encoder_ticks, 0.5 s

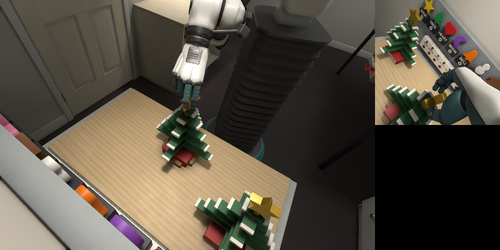R joints 31 26 95 22 -89 6, 559 -387 289, 1 0 -100, 100 -8 1, 35, tips 14 22 125, 23 71 125, 6 73 125, -10 41 66, -21 39 60. Torso joints 453. Base. Camera 951 -383 637, -64 -1 -77, -14 98 11
2402,2341,3133,2302,1039,2116,35,14,22,125,23,71,125,6,73,125,-10,41,66,-21,39,60,453,0,0,2048

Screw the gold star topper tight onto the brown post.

2429,2237,3097,2022,994,2341,31,16,23,124,23,71,125,6,68,124,-10,41,65,-21,39,60,453,0,0,2048
